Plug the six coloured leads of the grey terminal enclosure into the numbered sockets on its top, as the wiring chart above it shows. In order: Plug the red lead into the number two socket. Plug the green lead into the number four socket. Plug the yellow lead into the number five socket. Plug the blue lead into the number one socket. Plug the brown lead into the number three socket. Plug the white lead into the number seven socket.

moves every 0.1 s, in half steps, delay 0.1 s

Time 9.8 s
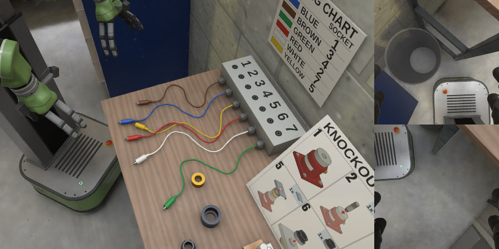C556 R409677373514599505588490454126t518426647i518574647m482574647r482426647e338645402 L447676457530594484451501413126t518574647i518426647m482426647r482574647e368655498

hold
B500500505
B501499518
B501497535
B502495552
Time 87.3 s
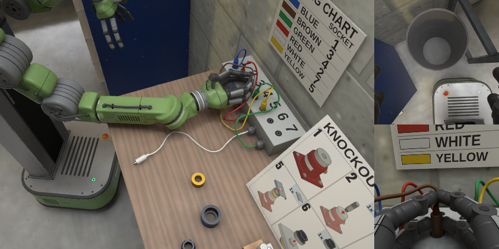C556 R544669405590496544544501410000t517495647i518506647m482512646r482488646e411672388 L439691484534594495485501401126t518574647i518426647m482426647r482574647e350669496

R496498498t501485501i500514500m500508501r500493501
R494498499t501485501i500517501m500509501r500492501
R493500498t501492501r500493501
R489500496t500498500i500504500m500503500r500497500
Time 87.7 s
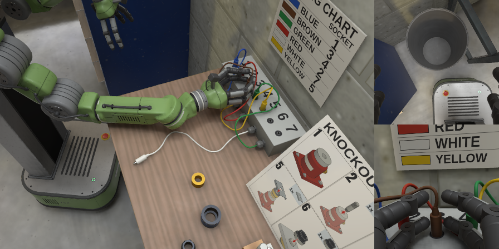C556 R544668404590496544544501410023t518480647i518519646m482519647r482481647e411672388 L439691484534594495485501401126t518574647i518426647m482426647r482574647e350669496

R481498492498498501500t500501500
R465494484495498509500r500501500
R450490478491498517500i500499500r500501500
R437484471487496525500
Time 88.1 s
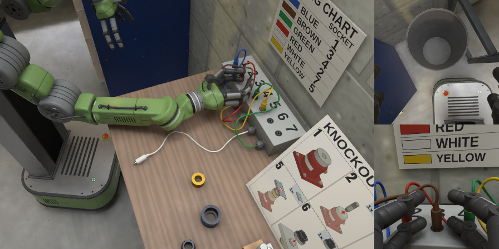C556 R539668402589501545545501411025t518480647i518521646m482520646r482479647e406674387 L439692484534594495485501401126t518574647i518426647m482426647r482574647e350669496

R429482464483496531500
R428482459481496535500
R430484458480496536500
R431486457480494536500
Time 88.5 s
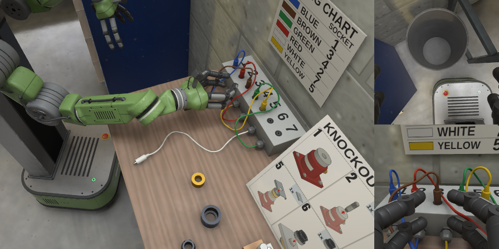C556 R524665394585525545547501412024t518480647i518520646m482520646r482480647e400674385 L439691484534594495485501401126t518574647i518426647m482426647r482574647e351669496

R433488456481494535500
R432490454481494535500
R432494454480494536500
R432498454480494536500
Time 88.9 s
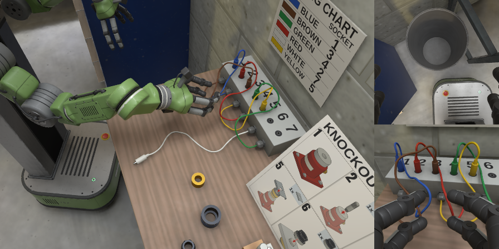C556 R510664385575551542549501413024t518480647i518520646m482520646r482480647e401670381 L439692484534594495485501401126t518574647i518426647m482426647r482574647e351669496

R435502452480494536500
R436506453480494536500
R438510452477494536500
R438514452477492536500
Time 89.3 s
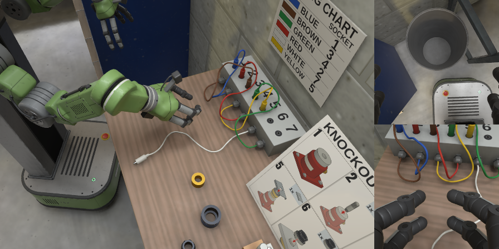C556 R496666374558573535551501414024t518480647i518520646m482520646r482480647e403664378 L439692484534594495485501401126t518574647i518426647m482426647r482574647e351669496

R440516452478492534500e513474487 Le500498500
R443520453478494534500e507470492 Le503504500
R445526452478494534500e496458501 Le503508500
R445532454477494536500
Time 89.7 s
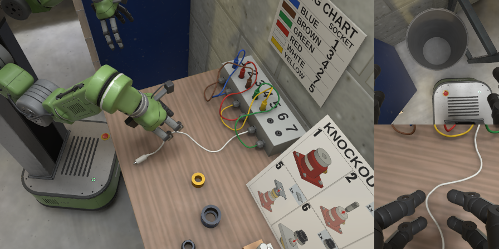C556 R484670363537590524554500416024t518480647i518520646m482520646r482480647e403657376 L439691484534594495485501401126t518574647i518426647m482426647r482574647e351670496

R447536460477494536500
R457536467477494533500
R469532476477494533500
R480524487480496526500
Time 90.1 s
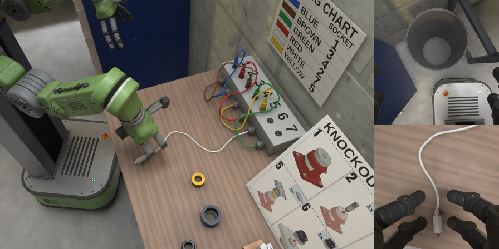C556 R473678355514598510557500418024t518480647i518520646m482520646r482480647e403650378 L439691484534594495485501401126t518574647i518426647m482426647r482574647e351670496

R489514496485496519500
R494506499
R497500500
hold
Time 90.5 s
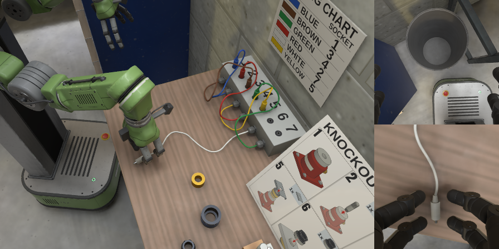C556 R471681353502600502559500420024t518480647i518520646m482520646r482480647e404647379 L439692484534594496485501401126t518574647i518426647m482426647r482574647e351670496

hold
R498506501500502500500
R497514502e497504502 Le500502500
R497524502500502500500e494510502
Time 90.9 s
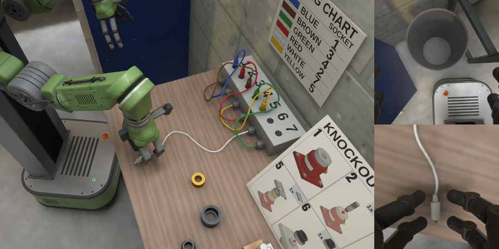C556 R471681353502600502559500419024t518480647i518520646m482520646r482480647e404648379 L439691484534594496485501401126t518574647i518426647m482426647r482574647e351670496

R497528502e494514502
R497528502e494516502
R497522502e494510502
R498516501e496506501
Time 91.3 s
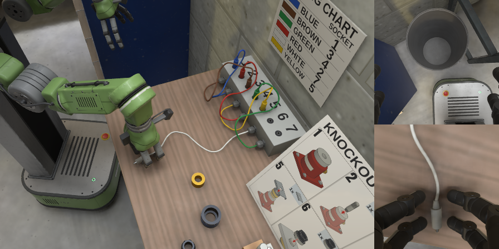C556 R471688353502600502558500419024t518480647i518520646m482520646r482480647e402651380 L439692484534594496485501401126t518574647i518426647m482426647r482574647e351671496

R498510501e498502501
Re500500500
hold
hold
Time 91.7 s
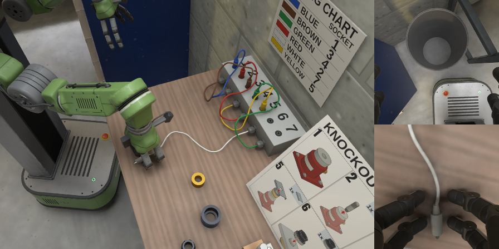C556 R471690354502600502558500419024t518480647i518520646m482520646r482480647e402651380 L439692484534594496485501401126t518574647i518426647m482426647r482574647e351670496

Rt500505500i500496500m500496500r500505500
hold
Rt500505500i500496500m500495500r500505500
Rt500505500i500496500m500495500r500505500
Rt500505500i500496500m500495500r500505500
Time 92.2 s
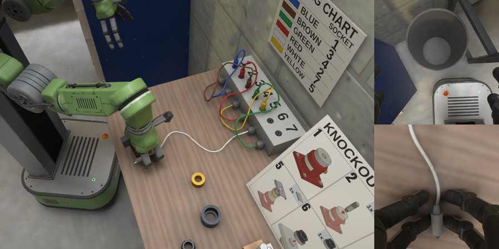C556 R471690354502600502558500419013t518486647i518516646m482515646r482485647e402651380 L439691484534594496485501401126t518574647i518426647m482426647r482574647e351670496

Rt500505500i500496500m500495500r500505500
Rt500505500i500495500m500501500r500501500
Rt500505500i500495500m500501499r500500499
Rt500505500i500495500m500500499
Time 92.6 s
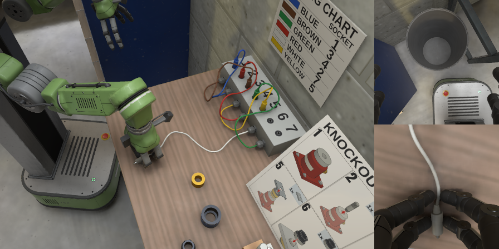C556 R471690354502600502558500419001t518493647i518511647m482515647r482486647e402651380 L439692484534594495485501401126t518574647i518426647m482426647r482574647e351670496

Rt500505500i500495500
Rt500506500i500494500m500500501
Ri500493499
Rt500505497i500494497m500497499r500503499
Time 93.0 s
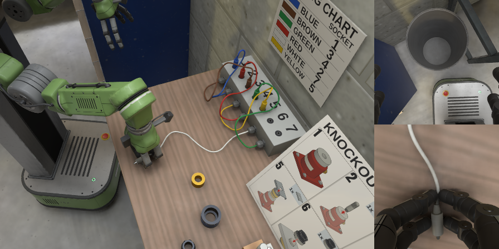C556 R471689354502600502558500419000t518495649i518510649m482516647r482486646e402651380 L439691484534594495485501401126t518574647i518426647m482426647r482574647e351670496

R497498500t500510495i500487494m500489496r500510497
R497492500t500514493i500480491m500483493r500516494e498486501 Le500502500
R498480501t500516493i500478490m500482493r500517493
R508468504504500495500
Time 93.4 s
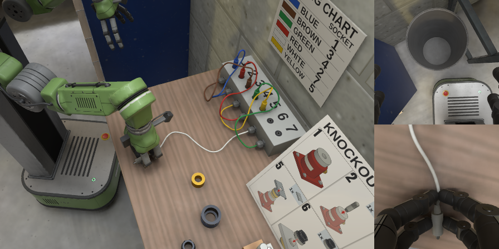C556 R471688353502600502558500419000t518497648i518509648m482513646r482488646e402649380 L439692484534594496485501401126t518574647i518426647m482426647r482574647e351671496

R523458510509500485500t500514493
R529460511512500483500
R515476506
hold
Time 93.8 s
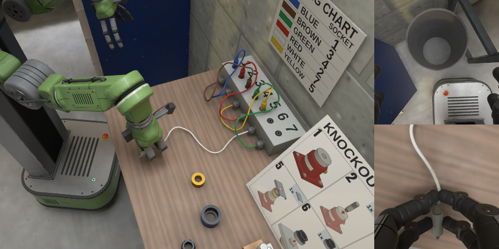C556 R476681355511599508558500419000t518497648i518509648m482513646r482488646e403646379 L439692484534594495485501401126t518574647i518426647m482426647r482574647e351671496

hold
hold
R506490501505504491500
R517478502511506484500t500520488i500470483m500474487r500525487
R534460502514508476500t500527482i500462474m500465479r500534479
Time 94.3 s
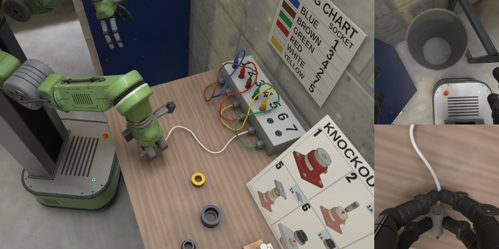C556 R477680355515598510557500418000t518497648i518509648m482513646r482488646e402646379 L439691484534594495485501401126t518574647i518426647m482426647r482574647e351671496

R552446502518510471500i500461473r500534479
R565446505518512468500m500465478
R570450506518512468500
R575456505517512467500e515494486 Le496494501
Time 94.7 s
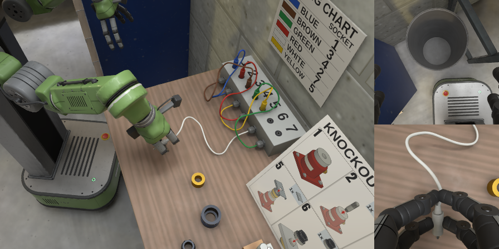C556 R489670356534592520551500414000t518498647i518508648m482513646r482489646e405644375 L439691484534594496485501401126t518574647i518426647m482426647r482574647e351671496

R578458506519512465500m500465479
R579464507516512465500
R579470507516512465500
R582476508515512463500
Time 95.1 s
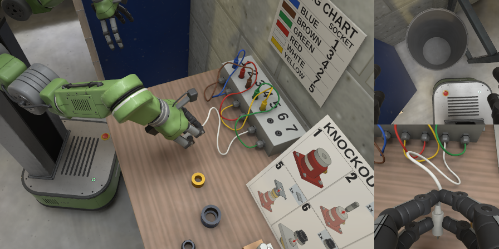C556 R506662358556578527543500410000t518498647i518508648m482513646r482489646e409644373 L439691484534594495485501401126t518574647i518426647m482426647r482574647e351670496

R583480509513512465500
R586486510512512463500
R587488511512512463500
R587496511512512463500
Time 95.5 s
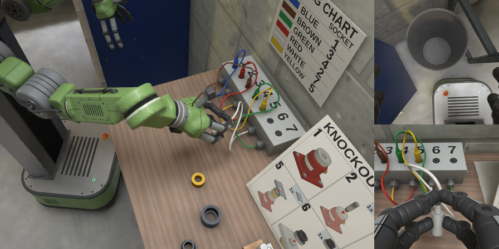C556 R525658359575559529536499407000t518498647i518508648m482513646r482489646e413648373 L439691484534594496485501401126t518574647i518426647m482426647r482574647e351670496

R585500512511514461500
R585508512509514463500
R585514512509512463500
R581520513508512461500
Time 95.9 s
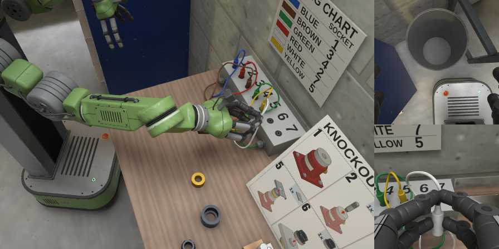C556 R544657361590536525528499404000t518498647i518508648m482513646r482489646e418651374 L439691484534594496485501401126t518574647i518426647m482426647r482574647e351670496

R571528513508512461500
R554530511506514462500e524532512
R537530509506514465500e513524507 Le500500500
R521526507505512471500
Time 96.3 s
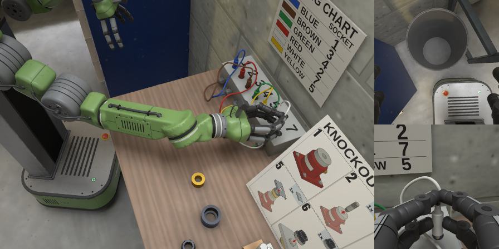C556 R558662363598509519519498402000t518498647i518508648m482513646r482489646e424656376 L439692484534594496485501401126t518574647i518426647m482426647r482574647e351671496

R510516503503510478500
hold
R498502501501502494500
hold
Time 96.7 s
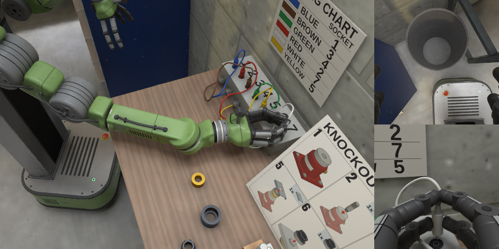C556 R561664363599496514514498401000t518498647i518508648m482513646r482489646e425658377 L439691484534594495485501401126t518574647i518426647m482426647r482574647e351670496

hold
R497500502
R497506502
R497510502
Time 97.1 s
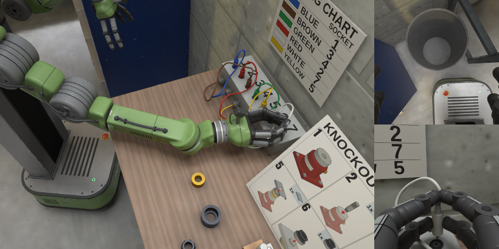C556 R560665363599496514514498401000t518498647i518508648m482513646r482489646e425658377 L439691484534594496485501401126t518574647i518426647m482426647r482574647e351670496

R497510502
R496512501
R497514500
R497524500498500501500
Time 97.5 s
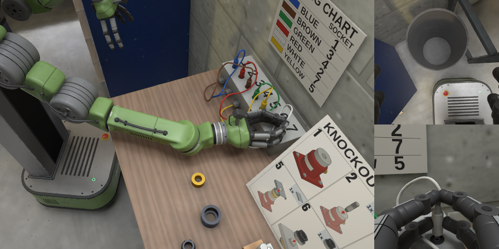C556 R560667364599495514514498401000t518498647i518508648m482513646r482489646e425658377 L439691484534594495485501401126t518574647i518426647m482426647r482574647e351670496

R496536501
R497544500r500534479
R499542498
R499536498
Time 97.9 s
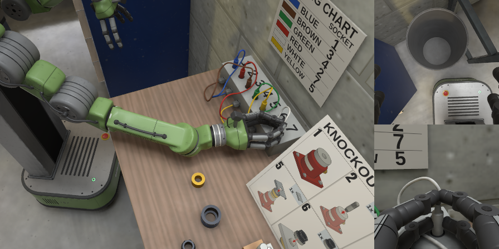C556 R560669364599494514514497401000t518498647i518508648m482513646r482489646e426658377 L439691484534594495485501401126t518574647i518426647m482426647r482574647e351670496

R496536498
hold
hold
R497520500
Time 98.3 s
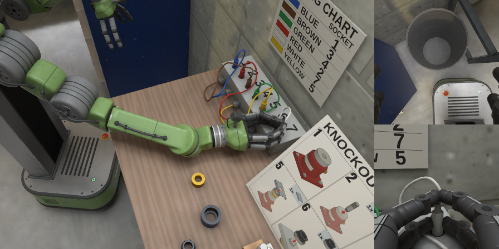C556 R560669364599493514514497401000t518498647i518508648m482513646r482489646e426658377 L439691484534594495485501401126t518574647i518426647m482426647r482574647e351670496

R497506500
R497498500
R497492500
R497490500
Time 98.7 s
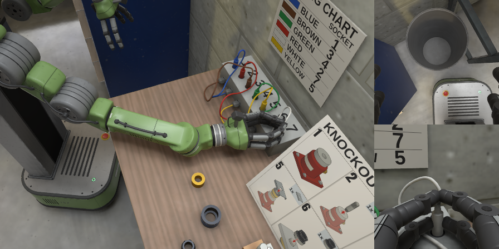C556 R560669364599496514514497401000t518498647i518508648m482513646r482489646e425659377 L439692484534594496485501401126t518574647i518426647m482426647r482574647e351670496

hold
hold
R497494500i500462474m500466479r500533479
Rt500513491i500475484m500477488r500521488
R497496500t500487499i500504496m500502498r500496498
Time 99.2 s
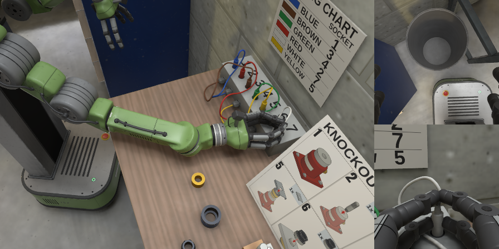C556 R560669364599496514514498401000t518498647i518508648m482513646r482489646e425659377 L439691484534594496485501401126t518574647i518426647m482426647r482574647e351670496

Rt500471500i500525499m500520501r500478501
R496498501t500472500i500530500m500524501r500475501
R491500502t500478500i500525501m500521501
R484502499t500491500i500510500m500509500r500491500
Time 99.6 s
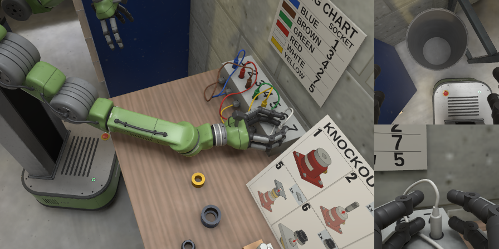C556 R560668363599496514514497401037t518473647i518526646m482527647r482472646e425659377 L439691484534594496485501401126t518574647i518426647m482426647r482574647e351670496

R476500498501500502500t500497500r500498500
R455496497500500510500e456532506
R435490495497498520500
R416480489495500529500
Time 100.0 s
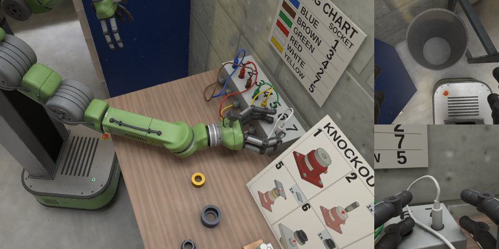C556 R553669363599501514514498401056t518464646i518536646m482536647r482464646e416665378 L439692484534594496485501401126t518574647i518426647m482426647r482574647e351670496

R406474489495500536500
R405468488496500541500
R410464489496500541500
R426466489496502541500
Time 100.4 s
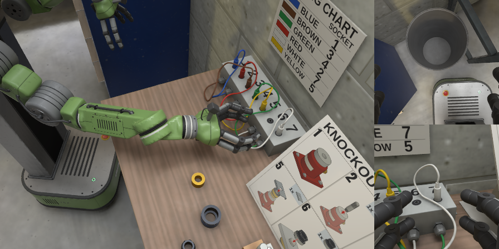C556 R534664360596526513514499401056t518464646i518536646m482536647r482464646e404664380 L439691484534594495485501401126t518574647i518426647m482426647r482574647e351670496

R444470493496500541500
R462476494496500534500
R475484497497500525500
R488492501
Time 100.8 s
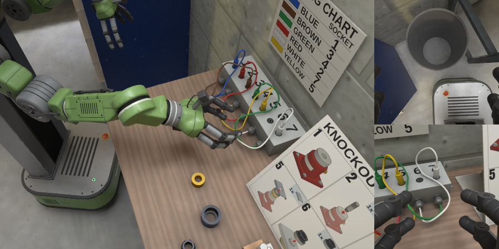C556 R524659358586549511513499401056t518464646i518536646m482536647r482464646e404658379 L439692484534594496485501401126t518574647i518426647m482426647r482574647e351670496

R495494504499498506500
hold
R498498501
hold
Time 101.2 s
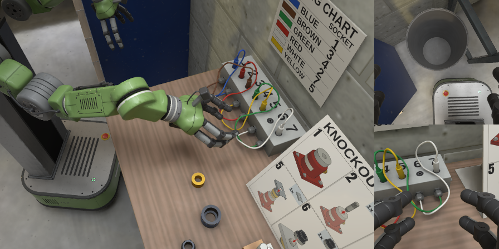C556 R523659359584553511514499401056t518464646i518536646m482536647r482464646e405657379 L439691484534594496485501401126t518574647i518426647m482426647r482574647e351670496

hold
hold
hold
hold
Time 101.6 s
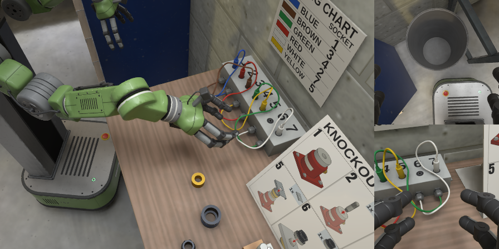C556 R523659359584553511514499401056t518464646i518536646m482536647r482464646e405657379 L439691484534594496485501401126t518574647i518426647m482426647r482574647e351670496

hold
hold
hold
hold
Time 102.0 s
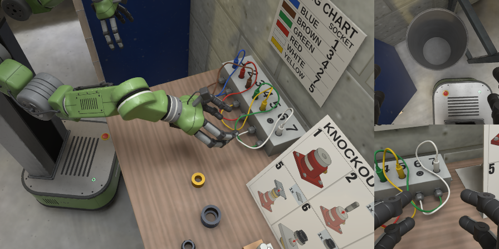C556 R523659359584553511514499401056t518464646i518536646m482536647r482464646e405657379 L439691484534594496485501401126t518574647i518426647m482426647r482574647e351670496

done
